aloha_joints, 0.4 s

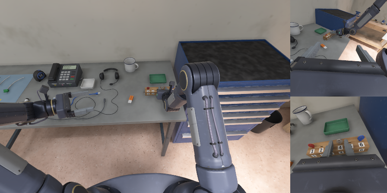R joints -17 62 -22 99 4 -42 6, 670 -149 49, 91 5 -42, 0 -99 -12, 33. L joints 32 26 -3 107 63 77 48, 455 232 218, 37 -91 -20, -90 -40 14, 110. Torso joints 499. Camera 51 -3 709, 65 -3 -76, -5 -100 0
[0.566, 0.447, -0.044, 1.869, 1.092, 1.341, 0.829, 1.00, -0.298, 1.075, -0.392, 1.731, 0.064, -0.733, 0.096, 0.30, 0.499]

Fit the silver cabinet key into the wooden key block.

[0.566, 0.446, -0.044, 1.870, 1.092, 1.341, 0.829, 1.00, -0.369, 0.918, -0.422, 1.783, 0.095, -0.504, 0.057, 0.54, 0.499]
